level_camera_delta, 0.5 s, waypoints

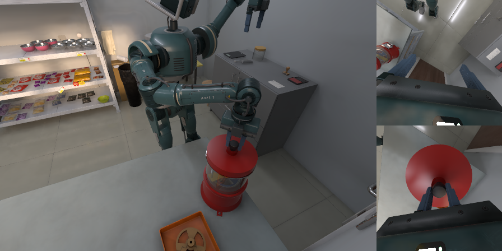R 167 449 412, 0 100 -1, 90 0 -43, 32. L 325 199 972, 0 100 0, 70 0 72, 110. Base. Camera 775, 1 66 75, 100 -1 0

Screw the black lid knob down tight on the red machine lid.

R500500501500613499468 L500499500 B500500500
